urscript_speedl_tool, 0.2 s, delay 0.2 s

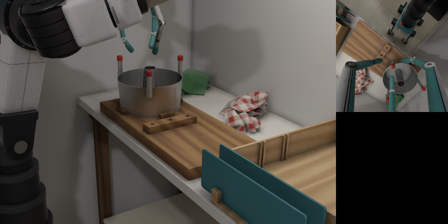R -61 305 1241, 0 100 1, -64 0 77, 65, tips 0 -39 199, 34 19 200, -33 19 200. Camera 1333, 0 37 93, 100 0 0

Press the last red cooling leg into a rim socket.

speedl(in_tool([0.033, -0.023, -0.016, 0.00, 0.00, 0.00]), a=5)
rq_move(98)
set_thumb([0.000, -0.020, -0.001])
set_index([0.015, 0.010, -0.001])
set_middle([-0.021, 0.009, -0.001])
